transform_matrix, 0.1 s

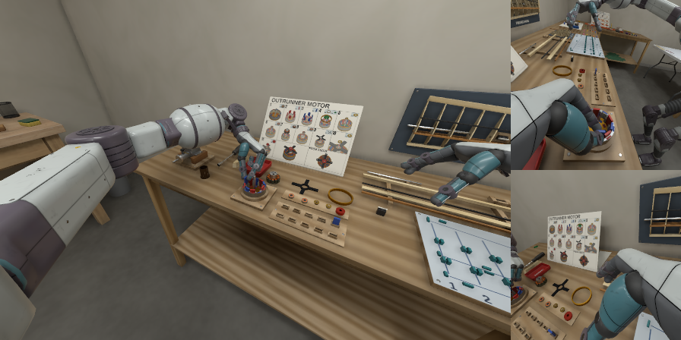R 773 -146 177, -18 65 -74, 97 26 -1, 119, tips 21 -14 152, 30 130 154, 6 130 155. L 728 333 65, -66 -9 -75, -21 98 6, 0, tips 21 -47 153, 25 -67 155, 9 -56 79. Base. Head 29 32. Camera 252 43 442, 74 40 -54, 48 -88 0
right matrix: -0.181 0.967 -0.181 0.773 0.715 0.255 0.651 -0.146 0.676 -0.011 -0.737 0.177; gripper: 0.119; thumb: 0.021 -0.014 0.152; index: 0.030 0.130 0.154; middle: 0.006 0.130 0.155
left matrix: -0.727 -0.205 -0.656 0.728 -0.191 0.977 -0.094 0.333 0.660 0.057 -0.749 0.065; gripper: 0.000; thumb: 0.021 -0.047 0.153; index: 0.025 -0.067 0.155; middle: 0.009 -0.056 0.079
base: 0.000 0.000 0.000
head: 0.498 0.567

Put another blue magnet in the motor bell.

left matrix: -0.727 -0.205 -0.655 0.728 -0.191 0.977 -0.094 0.334 0.660 0.057 -0.749 0.061; thumb: 0.023 -0.060 0.149; index: 0.027 -0.054 0.150
head: 0.496 0.567
